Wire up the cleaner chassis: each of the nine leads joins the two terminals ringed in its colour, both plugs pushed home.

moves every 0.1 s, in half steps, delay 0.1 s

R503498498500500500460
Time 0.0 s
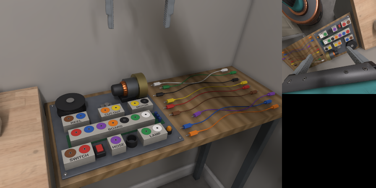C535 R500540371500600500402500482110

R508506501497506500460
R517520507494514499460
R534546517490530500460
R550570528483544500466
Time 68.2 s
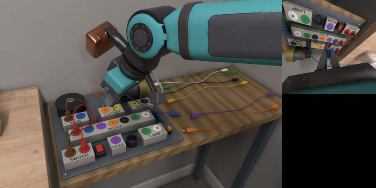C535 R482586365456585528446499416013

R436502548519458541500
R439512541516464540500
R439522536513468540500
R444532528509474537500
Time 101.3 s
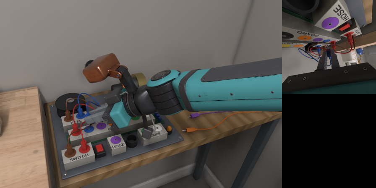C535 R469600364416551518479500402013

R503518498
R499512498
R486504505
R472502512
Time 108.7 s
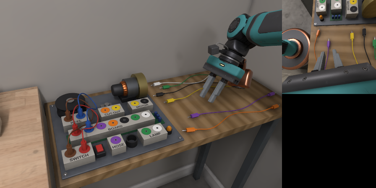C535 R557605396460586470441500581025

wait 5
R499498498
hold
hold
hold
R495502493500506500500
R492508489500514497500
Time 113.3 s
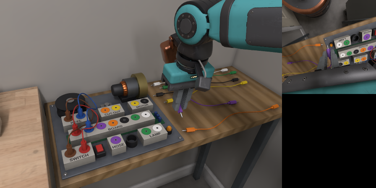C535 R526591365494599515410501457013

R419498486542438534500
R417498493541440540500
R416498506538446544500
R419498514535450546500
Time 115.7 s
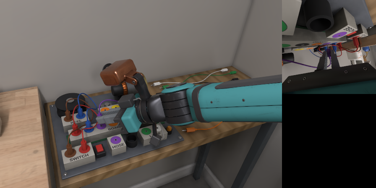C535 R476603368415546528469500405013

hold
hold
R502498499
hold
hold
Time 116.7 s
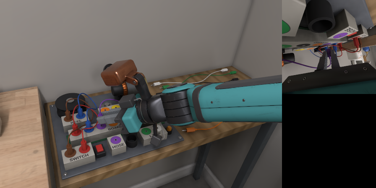C535 R476603368415546528469500405013

R502510499
R502508499
hold
hold
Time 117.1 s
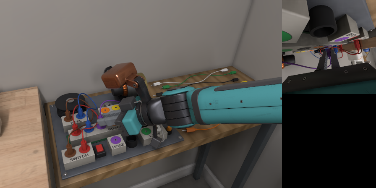C535 R476605368415545528469500405013

hold
R502506499
R502516499
R502522499
R502526499
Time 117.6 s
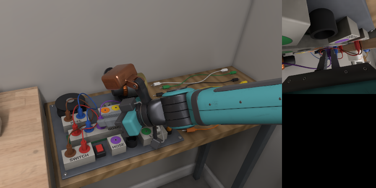C535 R476606368415545528469500405013

hold
hold
R502510499
R502504499
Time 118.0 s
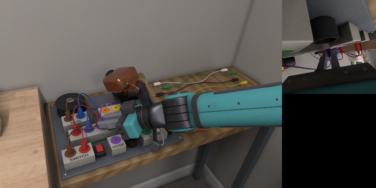C535 R476607368414543528469500405013

R502500499
R502496499
hold
hold
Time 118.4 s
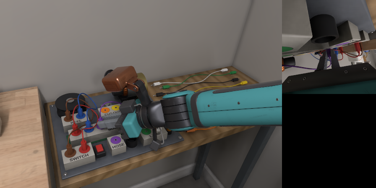C535 R476607368415545527469499405013

hold
R502496499502500499511
hold
hold
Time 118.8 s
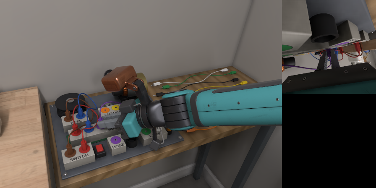C535 R476607368415545528469500405023

hold
R509488496
R526478491
R550462487499492498500
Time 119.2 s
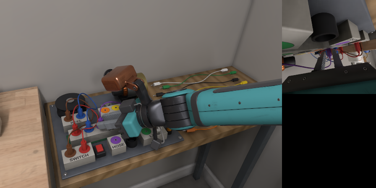C535 R478606368415546528469500405024

R574450484497482492500
R592448491496472483500
R599464511494468470500
R601482531494468457500
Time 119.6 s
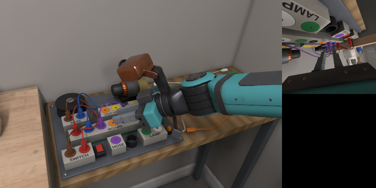C535 R490598366415550518480500402024

R606494552493468446500
R620498565496466436500
R627500572499466430500
R628504573503466424500
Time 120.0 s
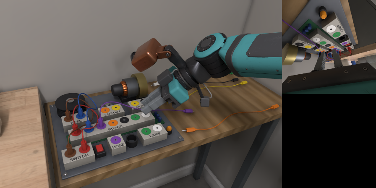C535 R511597376438579499503501400024

R620506569508470421500
R610508564511474419500
R593510554513478417500
R577516546515484418500
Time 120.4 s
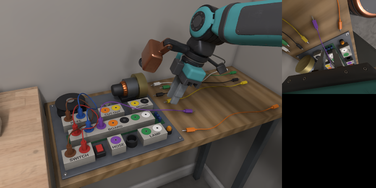C535 R529598387475597496518500402024

R560522536517488424500
R545528529516492432500
R530530518513496449500
R517532510508498467500
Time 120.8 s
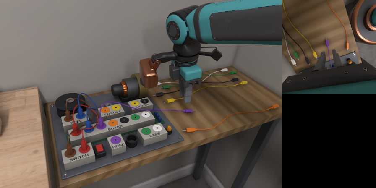C535 R540603393519598504524500403024

R507524503
R503514500
hold
R502500499500498500500
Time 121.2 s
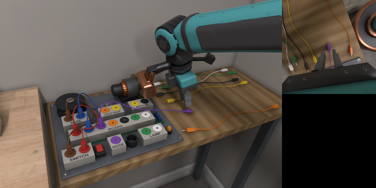C535 R541607394529595507525500403024

hold
hold
R502500499
R507512500500504500500
R513530501502508499500
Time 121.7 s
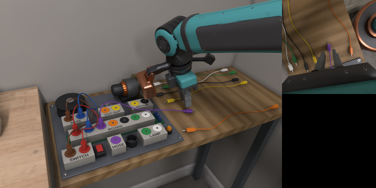C535 R541607394529595507526500403024

R516544501502508499500
R516546501
R513538501
R510526500
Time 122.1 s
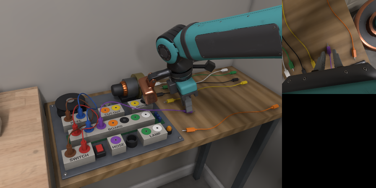C535 R543614395530595507522500402024

hold
hold
hold
R502498499500500500476
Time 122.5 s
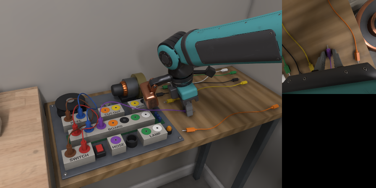C535 R544617395530595507522500402024

hold
hold
hold
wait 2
R500478497500502503500
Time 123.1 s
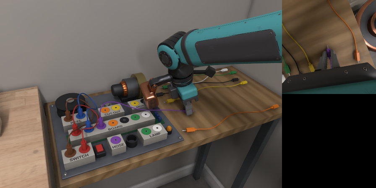C535 R544617395530595507522500402013

R497456495499502508500
R489420488495504523500
R478398479492506540500
R462398463490512559500
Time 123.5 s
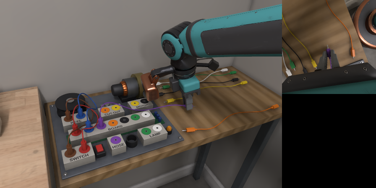C535 R543609394523597505520500402013

R445416451490516569500
R428444436491520573500
R413466427492520572500
R402482417495522572500
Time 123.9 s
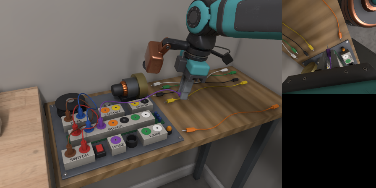C535 R533595385483599499510500401013

R397490414496524574500
R397492414500526576500
R401490416503528574500
R400492419507528571500
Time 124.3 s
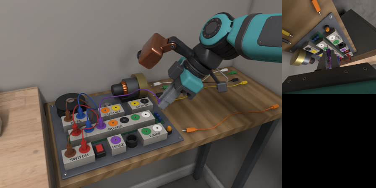C535 R513593369439579504494501400013

R401496423509528567500
R407512438508522556500
R419526455506514540500
R433538471503506525500
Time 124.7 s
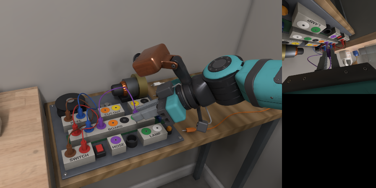C535 R498593359418555517480501402013

R446540482502502516500
R459538487
R471530491
R484524492501500502500
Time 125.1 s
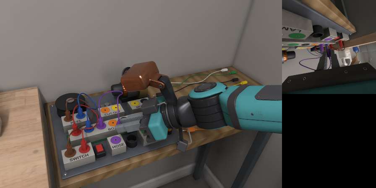C535 R489600356414547519479500402013

R494516495
hold
hold
hold
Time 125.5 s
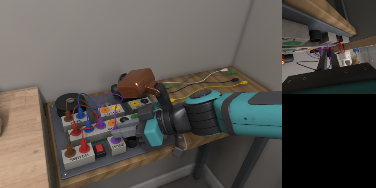C535 R487603355413546519478500402013

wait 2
R500500497
R500504497
R500508497
R500510497
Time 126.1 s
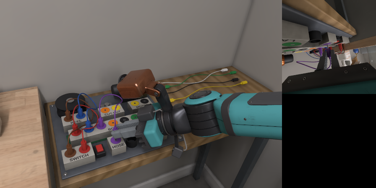C535 R487604355413546519478500402013

R502510499
R502508499
hold
hold
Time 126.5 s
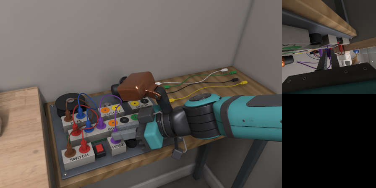C535 R487605355413546519479500402013

hold
R499512498
R499520498
R499526498
R500528500
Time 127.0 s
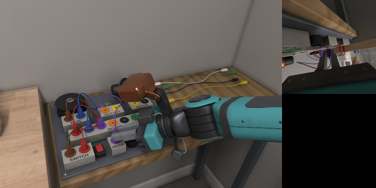C535 R487606355413546519479500402013

hold
hold
R499510498
R499504498
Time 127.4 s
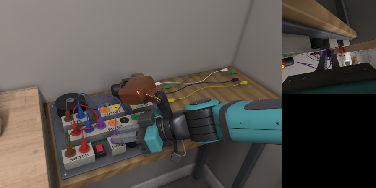C535 R487607355412544519479500402013

R499500498
R499496498
hold
R502494499
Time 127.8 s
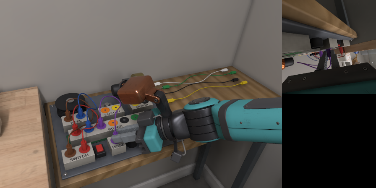C535 R487607355413546519479500402013

hold
hold
hold
R502494499500500500511
hold
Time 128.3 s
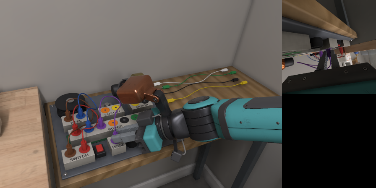C535 R487607355414546519479500402013

hold
hold
R509494496
R527482493500500497500
R544470489497502490500
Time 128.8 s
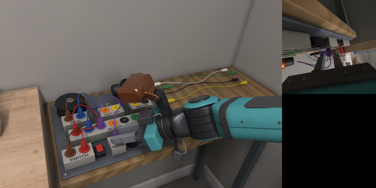C535 R488606355414547519479500402024

R554466486495506476500
R558468485491508467500
R560470487491510463500
R556476489488516459500
